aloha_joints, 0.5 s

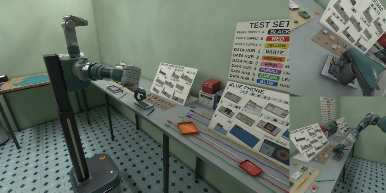R joints 95 67 -124 135 -153 64 -86, 439 -192 31, 5 2 -100, 100 -8 4, 0, tips 17 37 106, 19 55 108, 6 44 70, -10 41 62, -21 40 57. Torso joints 694. Base. Camera -192 -1189 565, 51 76 -39, 82 -58 -5
[1.659, 1.167, -2.158, 2.349, -2.673, 1.112, -1.492, 0.00, 0.017, 0.037, 0.106, 0.019, 0.055, 0.108, 0.006, 0.044, 0.070, -0.010, 0.041, 0.062, -0.021, 0.040, 0.057, 0.694, 0.000, 0.000, 0.000]

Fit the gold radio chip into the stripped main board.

[1.644, 1.175, -2.152, 2.343, -2.675, 1.106, -1.499, 0.00, 0.017, 0.040, 0.105, 0.019, 0.053, 0.107, 0.006, 0.044, 0.070, -0.010, 0.041, 0.062, -0.021, 0.040, 0.057, 0.692, 0.000, 0.000, 0.000]
